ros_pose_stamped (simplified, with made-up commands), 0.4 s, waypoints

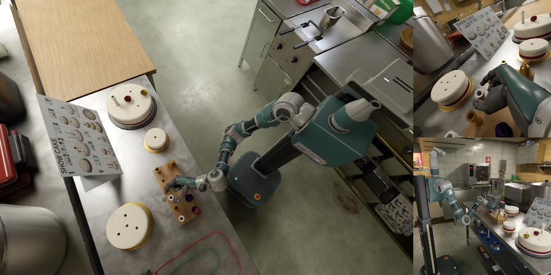R 599 -313 941, 85 -4 -53, -4 -100 1, 23, tips 15 20 124, 16 73 126, 6 43 74, -10 40 66, -21 39 60. Base. Camera 619 -181 1822, -35 -21 -91, -65 75 8
pose: {position: {x: 0.5988, y: -0.3134, z: 0.9410}, orientation: {x: 0.875, y: -0.016, z: 0.484, w: 0.014}}
gripper: {position: 0.0234}
thumb: {thumb_x: 0.0151, thumb_y: 0.0199, thumb_z: 0.1243}
index: {index_x: 0.0156, index_y: 0.0734, index_z: 0.1258}
middle: {middle_x: 0.0061, middle_y: 0.0433, middle_z: 0.0742}
ring: {ring_x: -0.0096, ring_y: 0.0400, ring_z: 0.0656}
little: {little_x: -0.0214, little_y: 0.0392, little_z: 0.0596}
base: {forward: 0.0000, left: 0.0000, turn_left: 0.000}

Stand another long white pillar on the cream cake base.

pose: {position: {x: 0.5985, y: -0.3136, z: 0.9362}, orientation: {x: 0.875, y: -0.016, z: 0.484, w: 0.014}}
thumb: {thumb_x: 0.0152, thumb_y: 0.0199, thumb_z: 0.1243}
index: {index_x: 0.0155, index_y: 0.0732, index_z: 0.1257}
middle: {middle_x: 0.0060, middle_y: 0.0435, middle_z: 0.0735}
ring: {ring_x: -0.0096, ring_y: 0.0404, ring_z: 0.0653}
little: {little_x: -0.0212, little_y: 0.0385, little_z: 0.0590}
base: {forward: 0.0000, left: -0.0001, turn_left: 0.000}
